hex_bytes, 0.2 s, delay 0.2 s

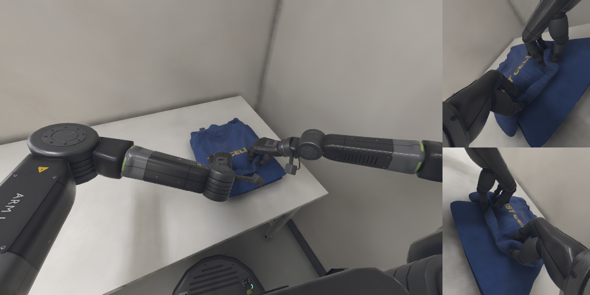R 135 504 380, -18 98 12, -83 -22 52, 10, tips 15 30 125, 21 54 126, 4 55 126, -13 51 122, -28 50 110. L 20 505 335, 2 98 21, -5 21 -98, 6, tips 16 -29 125, 22 -49 125, 4 -52 126, -13 -51 122, -28 -50 109. Base. Head -12 45. Camera 1365, 1 74 67, 100 -1 0

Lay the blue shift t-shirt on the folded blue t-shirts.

7F98017FE800800800FFF8168F87A77F37767D080A7FA7DC800800800800800800800800800800800800FFA82F6BC73C7E68A979580185F7CA800800800800800800800800800800800
